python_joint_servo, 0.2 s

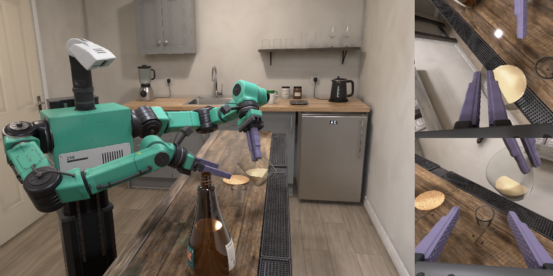R joints 70 2 -73 85 -109 39 -2, 375 305 1097, 15 89 -43, 98 -18 -3, 80. L joints -30 79 56 96 -78 79 -94, 462 374 1151, 59 -29 -75, -79 -5 -60, 9. Torso joints 794. Camera 1228 -300 1470, -81 53 -25, 55 83 -3
right.servo_j([1.218, 0.031, -1.274, 1.488, -1.895, 0.682, -0.040])
right.gripper.move(0.080)
left.servo_j([-0.527, 1.383, 0.973, 1.668, -1.361, 1.378, -1.643])
left.gripper.move(0.009)
torso.move(0.794)

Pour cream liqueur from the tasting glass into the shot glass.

right.servo_j([1.243, -0.068, -1.321, 1.407, -2.046, 0.707, 0.118])
left.servo_j([-0.525, 1.332, 0.962, 1.675, -1.398, 1.309, -1.765])
left.gripper.move(0.000)
